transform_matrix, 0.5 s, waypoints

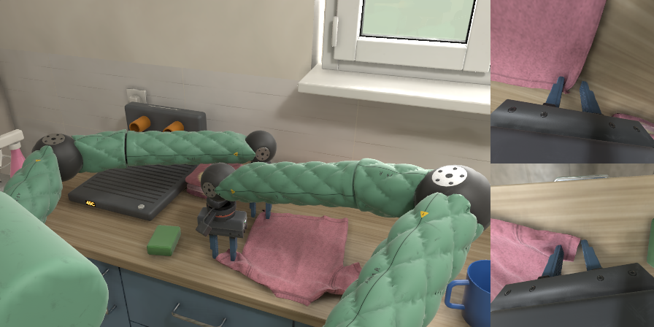R 670 55 15, 0 -1 -100, -19 98 -1, 35. L 872 40 14, 0 0 -100, -19 98 -1, 31. Camera -114 -372 744, 80 37 -47, 41 -91 -2
right matrix: -0.981 -0.195 0.002 0.670 -0.195 0.981 -0.005 0.055 -0.001 -0.005 -1.000 0.015; gripper: 0.035
left matrix: -0.982 -0.189 0.003 0.872 -0.189 0.982 -0.005 0.040 -0.002 -0.006 -1.000 0.014; gripper: 0.031

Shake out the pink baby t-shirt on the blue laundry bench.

right matrix: -0.981 -0.195 -0.001 0.669 -0.195 0.981 -0.001 0.055 0.001 -0.001 -1.000 0.012; gripper: 0.032
left matrix: -0.982 -0.187 0.003 0.871 -0.187 0.982 -0.004 0.040 -0.002 -0.005 -1.000 0.014
